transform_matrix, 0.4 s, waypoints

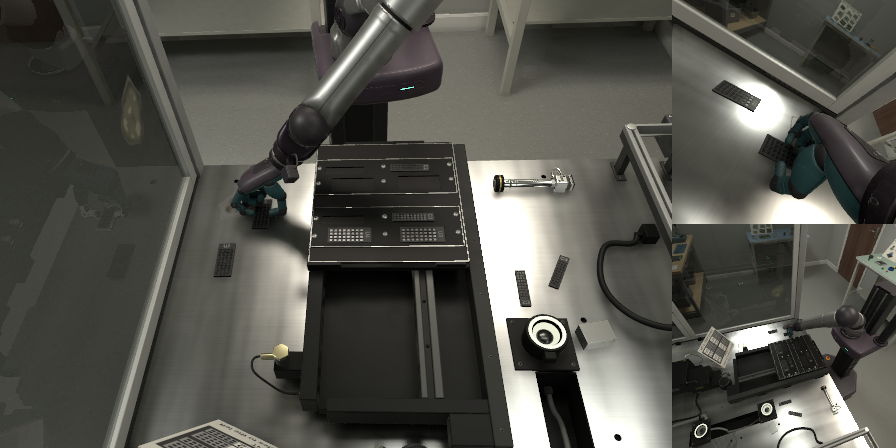R 416 -263 847, 17 -3 -99, -17 -99 0, 17, tips 17 24 106, 17 68 108, 7 44 72, -10 41 64, -21 39 58. Base. Camera 1159 -148 1706, -63 3 -78, 12 99 -6
matrix: 0.971 -0.168 0.169 0.416 -0.165 -0.986 -0.032 -0.263 0.172 0.003 -0.985 0.847; gripper: 0.017; thumb: 0.017 0.024 0.106; index: 0.017 0.068 0.108; middle: 0.007 0.044 0.072; ring: -0.010 0.041 0.064; little: -0.021 0.039 0.058
base: 0.000 0.000 0.000

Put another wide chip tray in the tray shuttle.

matrix: 0.971 -0.168 0.169 0.416 -0.165 -0.986 -0.032 -0.262 0.172 0.003 -0.985 0.850; gripper: 0.002; thumb: 0.017 0.030 0.105; index: 0.018 0.060 0.105; middle: 0.007 0.044 0.068; ring: -0.010 0.041 0.060; little: -0.021 0.040 0.054
